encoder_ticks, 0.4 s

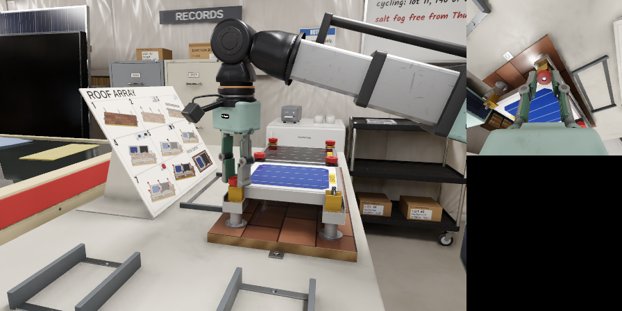R joints -97 106 88 88 0 -106 118, -27 608 992, 0 0 -100, 36 93 0, 27. Torso joints 557. Base. Camera -542 378 1157, 89 41 -22, 42 -91 0
942,3251,88,88,2047,846,3391,27,557,0,0,2048

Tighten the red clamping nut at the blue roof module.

942,3251,88,88,2047,846,3401,17,557,0,0,2048
